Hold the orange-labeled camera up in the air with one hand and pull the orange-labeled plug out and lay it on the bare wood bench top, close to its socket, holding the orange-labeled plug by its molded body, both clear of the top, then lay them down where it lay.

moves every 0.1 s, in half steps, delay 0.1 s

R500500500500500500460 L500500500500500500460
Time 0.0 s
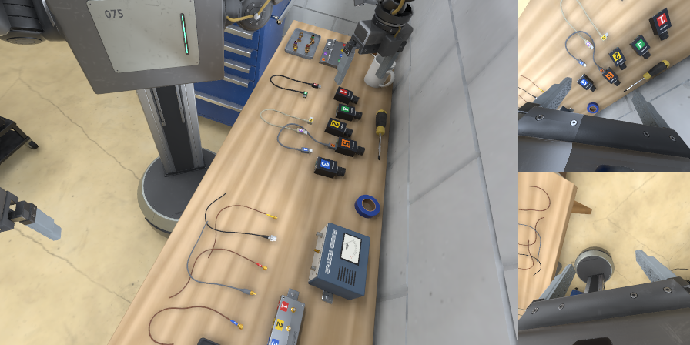C556 R416605279500600500405500468110e368524317 L571593383500600500595500532110e564509445

R506502505500500497460 L500502500500504500460
R519504511501498491460 L503506500500510500460e511510498
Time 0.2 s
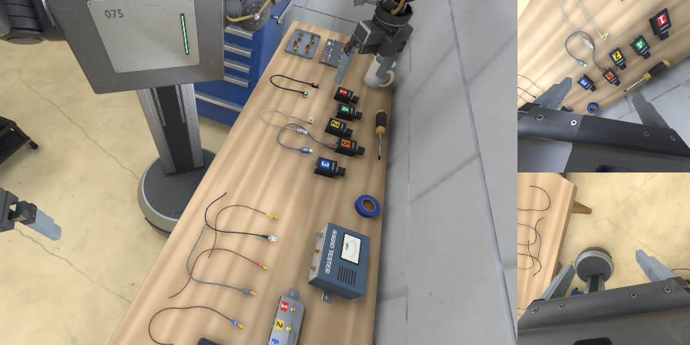C556 R417605279501600500405501468096e368524317 L571593383500600500595500531100e564509445

R541508525505496484460 L505516496500522497462e524522498
R568512539507494473460 L509524494499534494500e526524494
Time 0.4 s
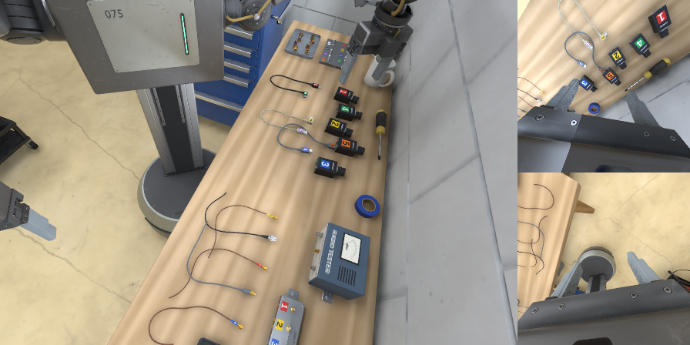C556 R421606281506600501406506467067e366526317 L571594382500600500597500524072e566511445

R585514549507494466461 L512532494499544494500e519516491
R591514551508494461500 L512534494501548496500
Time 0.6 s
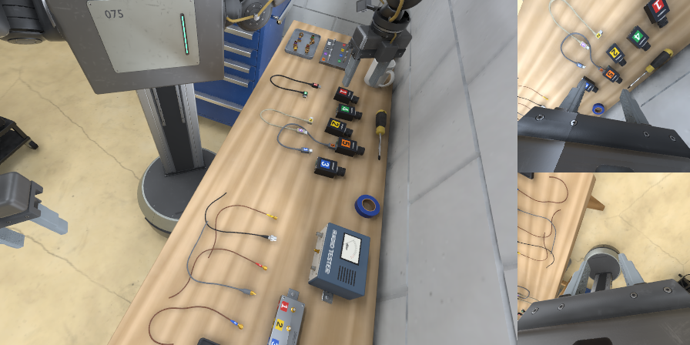C556 R429607286517598504408517465039e363529315 L573598382502600500600498509062e568513444

R592514554509494460500 L509534494501548496500
R593516555509494460500 L510532493499548494500
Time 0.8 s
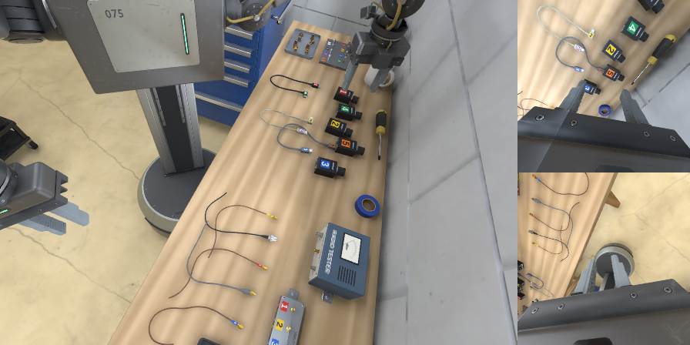C556 R436608290527596506411527464028e361531314 L574600381503600500600497496062e569514443

R594514554508492459500e483554475 L510532493500548493500
R596512555508492459500e488556476 L512534494502550494500
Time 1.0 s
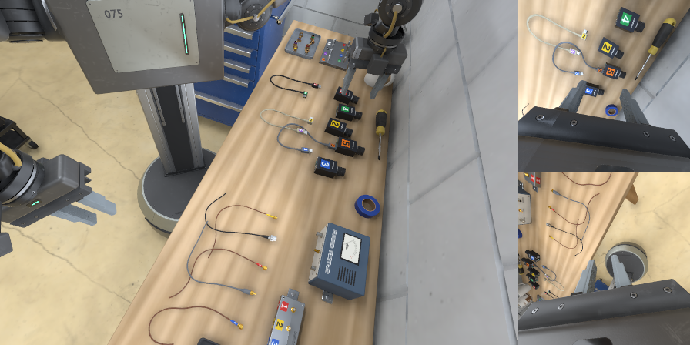C556 R448610297542590511418543463028e359539310 L575604380506600499597494475062e571515442

R595510556508494459500e496562475 L512536494502550494500
R593512555508494459500e501576471 L513534492502548494500
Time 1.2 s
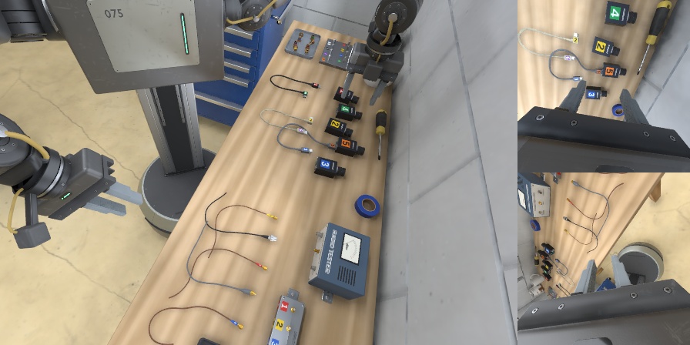C556 R458611303554583514425555462028e358545307 L576608380507600498590493458062e572517440

R593512555506494457500e510582470 L512532494502548494500
R593512555506496457500 L512534494503548492500
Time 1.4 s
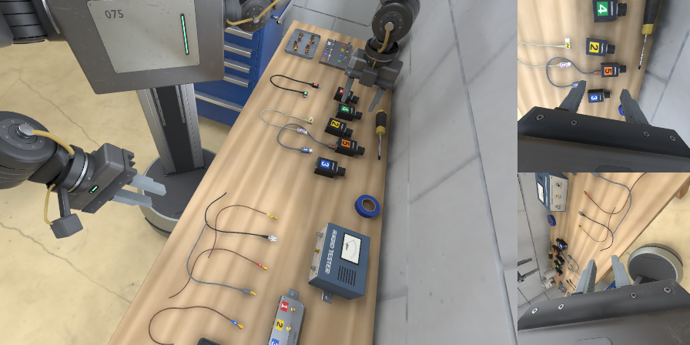C556 R467613308565574517435566462028e360553304 L578612379509600498582491443062e573518438

R592510557510496463500 L512534494503548492500
R593512563513496468500 L512534494505548494500
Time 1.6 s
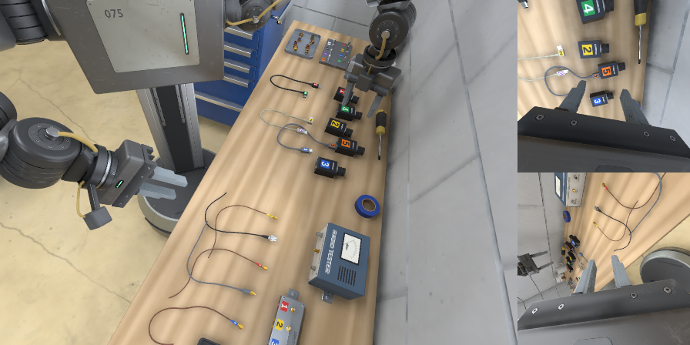C556 R476614314574564520445575464028e363561302 L579615378511599497570490430062e574519436

R596514569517498473500 L512532494505548494500
R596514572520498475500 L512534494505548494500
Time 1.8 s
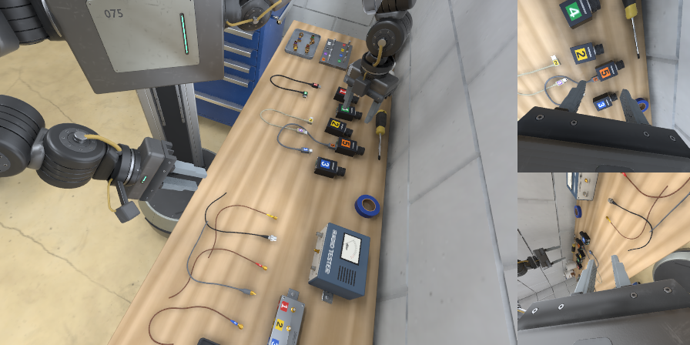C556 R486615321579556524452582467028e368568300 L580619377513599497557490419062e575520435

R598514573524496478500 L512534494505548494500
R598514573524496478500 L512534494505548494500
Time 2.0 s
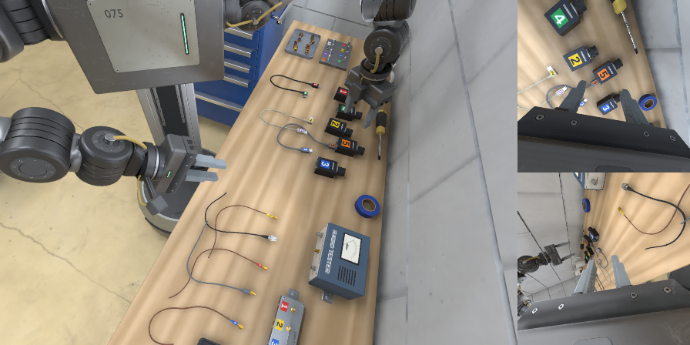C556 R496616328583548530459587474028e376576298 L581622377514599497542491410062e577522433

R596516575522496479500 L510534493506548492500
R595516574522496479500 L510534493506548492500
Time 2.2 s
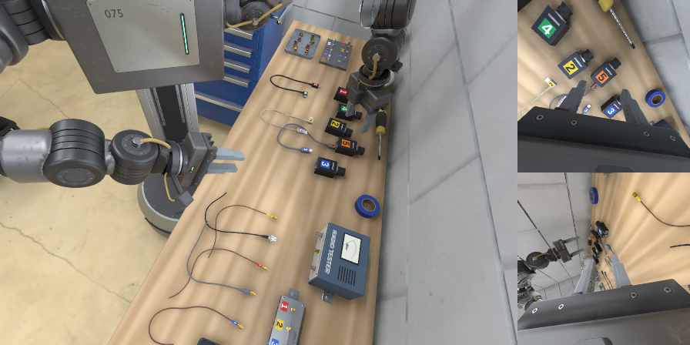C556 R506618336585539534466592481028e385585299 L582626376516599496526492404062e578524431

R595514574522494479500e585584519 L512532494506548492500
R594516571524494480500e590582529 L512532494506548492500
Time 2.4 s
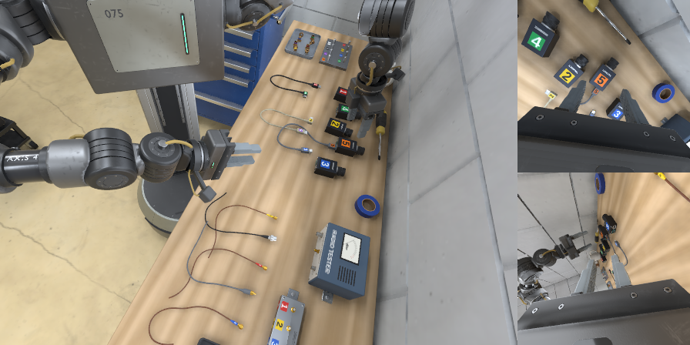C556 R515619343587530539473595488028e393594301 L584629375518598495509494401062e579525429

R588514569523494482500e586578535 L512532494507546493500
R580512563520496482500e577588544 L512530494507544493500
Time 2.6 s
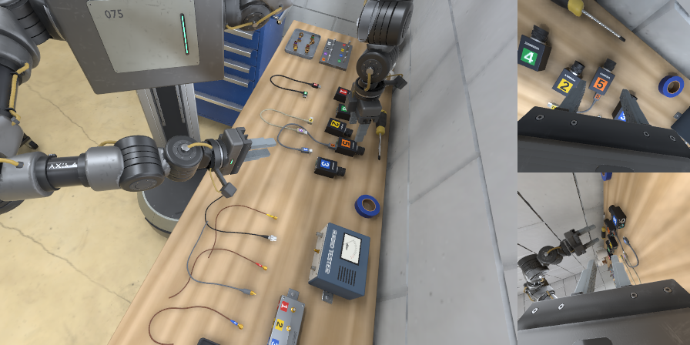C556 R524621350588521543479598495028e402601304 L585633375520598495492496400062e580527427

R560510546515496486500e555576540 L508524496506536495500
R536506529509498491500 L502516497504524495500
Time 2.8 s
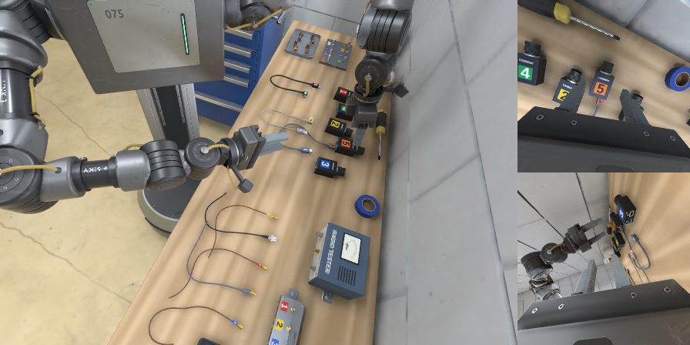C556 R530622354588516545483599500028e406606306 L586635374521598494481499402062e580528426

R517502515 L500506497502512497500
R505500506501500498500
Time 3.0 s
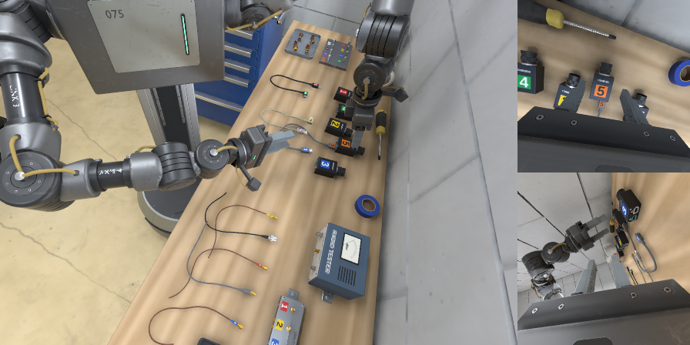C556 R533622357588512546485599502028e410612310 L586636374522597494473500404062e581529424

L500500500
hold
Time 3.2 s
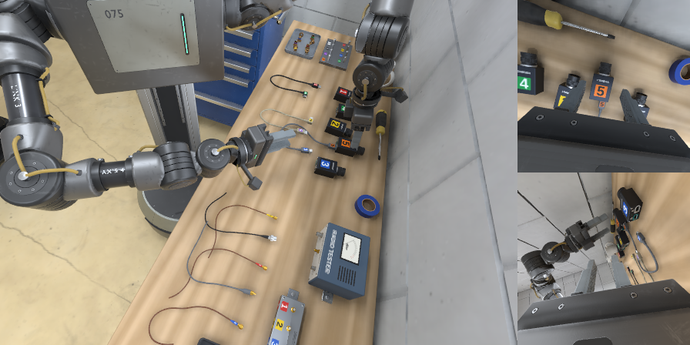C556 R533622357588512546485599502028e411612310 L586636374522597494473500404062e581529424

hold
hold
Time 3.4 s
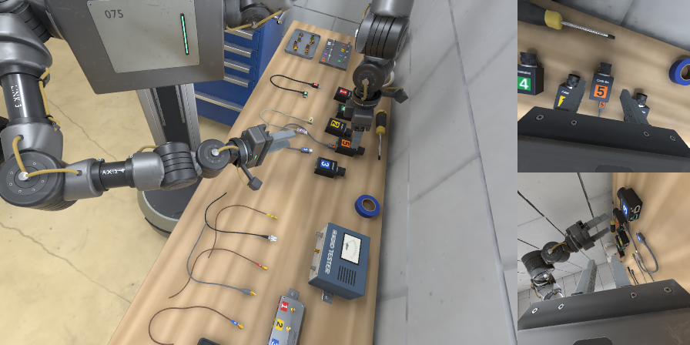C556 R534622357588512546485599502028e411612310 L586637374522597494473500404062e581529424

L500500500
L503508500
L507520500
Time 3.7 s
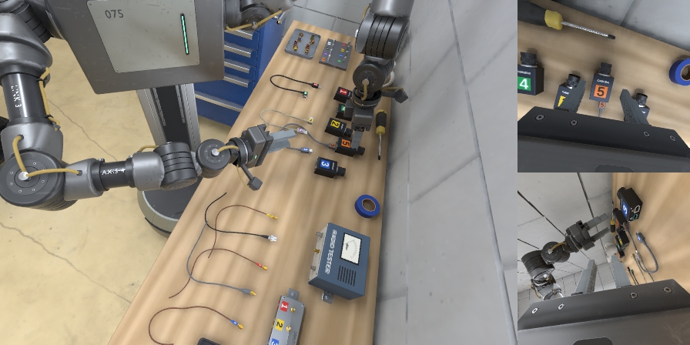C556 R533622357588512546485599502028e411612310 L586637374522597494473500404062e581529424

L516538499497498500500
L518550499
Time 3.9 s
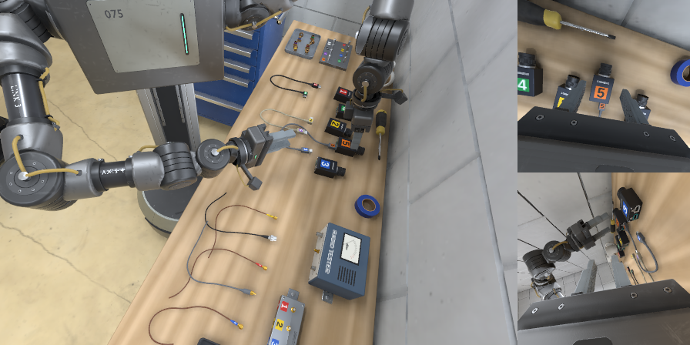C556 R533622357588512546485599502028e411612310 L587639374522597494473500404062e582532423

L516548499
L510536497
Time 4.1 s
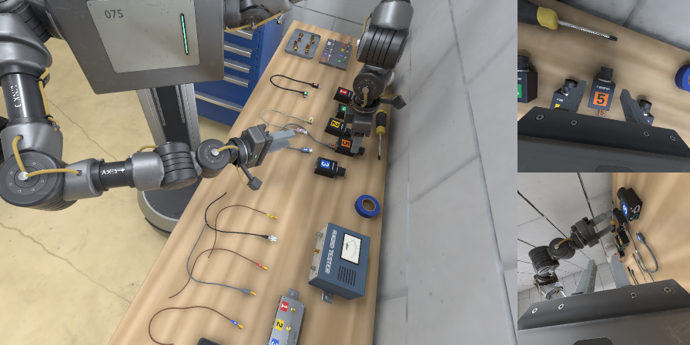C556 R533622357588512546485599502028e411612310 L589645374522597494474499404062e584535422

L504522498
hold
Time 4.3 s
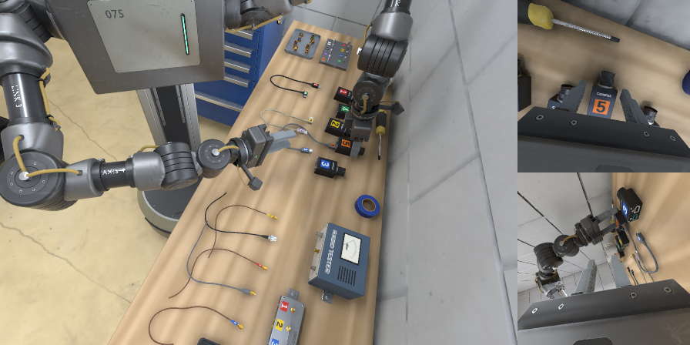C556 R534622357588512546485599502028e411612310 L590648374522597493474499404062e585537421

L500502500
L500500500
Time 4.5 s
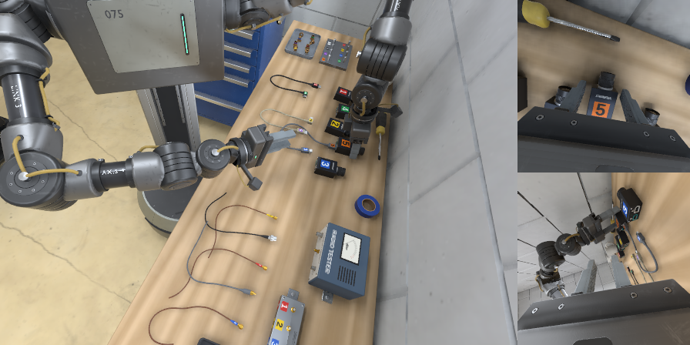C556 R533622357588512546485599502028e411612310 L590649374522597493474499404062e585538421

L500500500500498500460
L500498500500498500460
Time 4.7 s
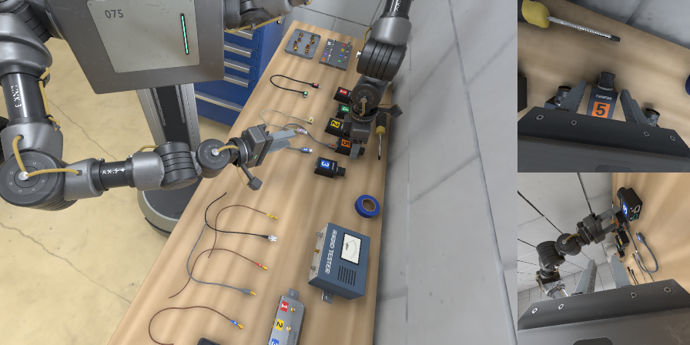C556 R533622357588512546485599502028e411612310 L590649374522597493474499404062e585538421

L500498500500500500460
L500500500500500500460
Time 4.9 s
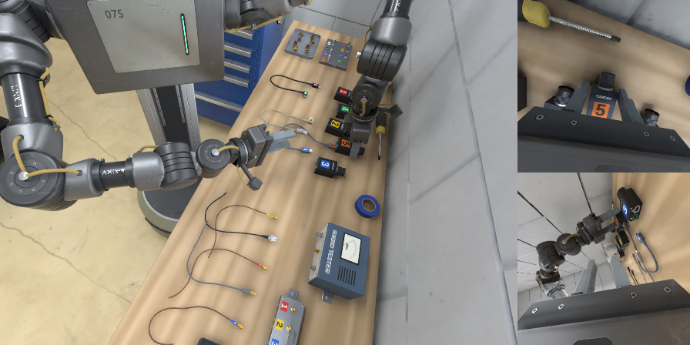C556 R533622357588512546485599502028e411612310 L590649373522597493474499403044e585538421

L500500500500500500490
L500500500500500500490
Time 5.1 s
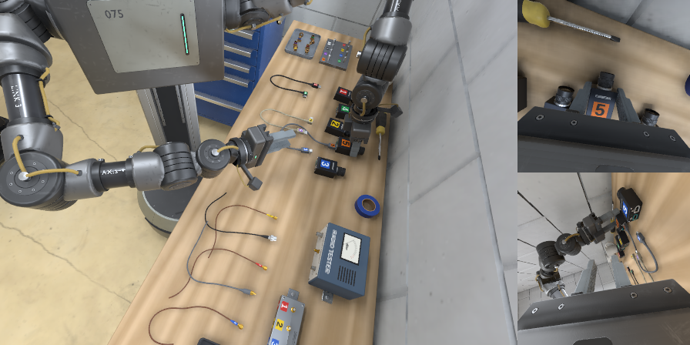C556 R533622357588512546485599502028e411612310 L590649373522597493474499403044e585538421

L500500500500500500490
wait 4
R503500502 L498490499502502501500
R511502505e512516511 L497478500502506501500
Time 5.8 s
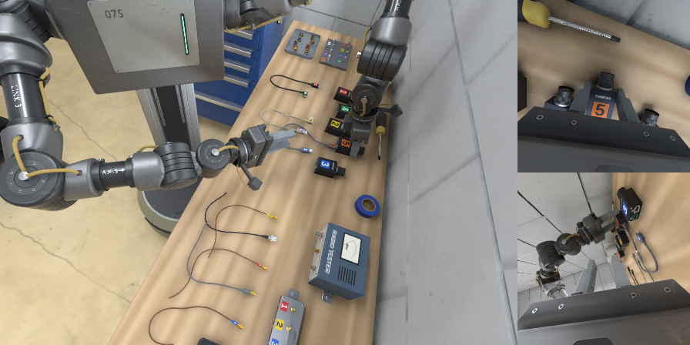C556 R533622357588512546485599502028e411612310 L590649374521597493474499403044e585537421

R521506512e519526518 L494458495500512503500
R527508517 L487448491501518506500
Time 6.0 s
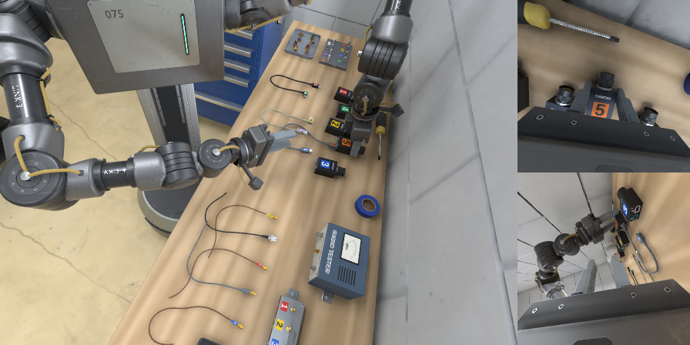C556 R535623358588512546485599502028e413615312 L590646373521598494472500404044e584535423

R530510520503500500500 L475448480503526510500
R533510519 L464458471503532510500
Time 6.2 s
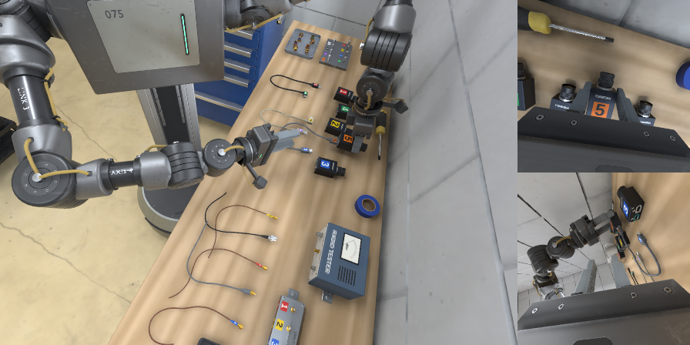C556 R538623360588512546485599502028e416616314 L589641372518598492465499406044e583532424

R536512519e533518526 L455466463502536511500
R536510519500502500500e535524530 L452472460501538513500
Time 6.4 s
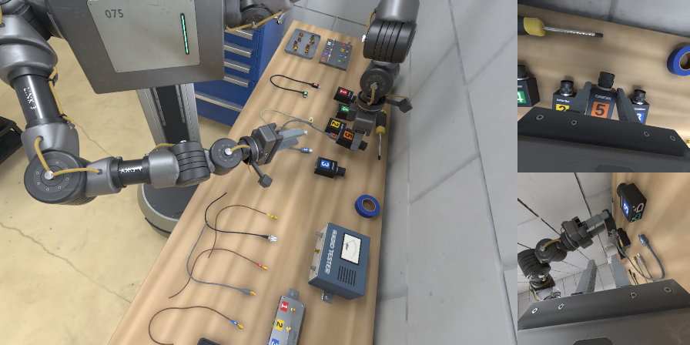C556 R542625361588511547486599503028e419618316 L585637369514599492454499411044e581530423

R534510522e533522529 L452474460499536512500
R532510521 L459478465500532510500
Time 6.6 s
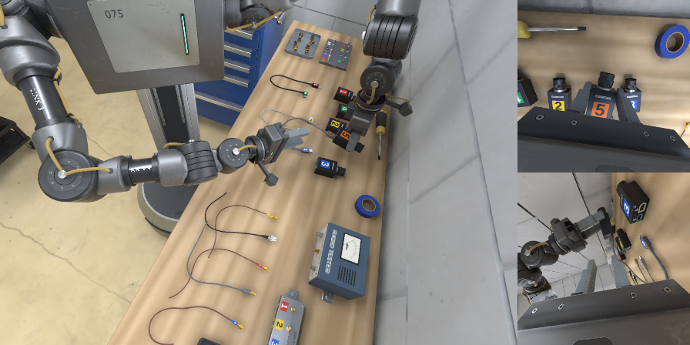C556 R545626363588511546486599504028e423620320 L580634365508599490442497418044e580528422

R528508516502500501500 L469482475500524507500
R523506512 L480488483498514506500
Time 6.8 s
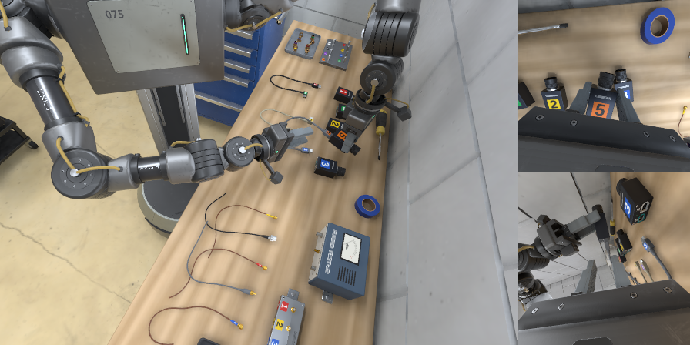C556 R548627365588511546485599503028e424620321 L577632362505599490436495423044e579528420

R516504509 L490494493498506503500
hold
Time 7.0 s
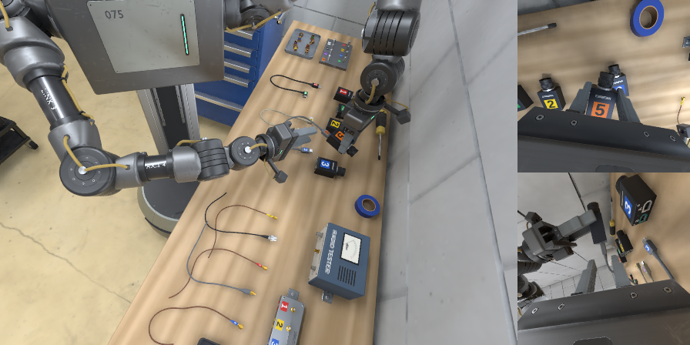C556 R551628367588511546485599504028e428621323 L574631360502599489431493428044e579527420

R502500501
hold
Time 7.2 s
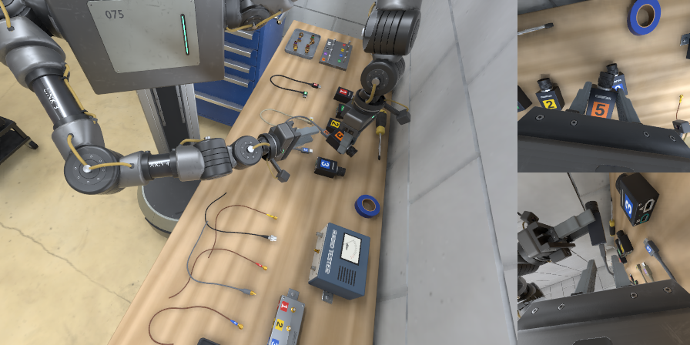C556 R552628367588511546485599504028e428621323 L574631360501599488431493428044e579527420

hold
hold
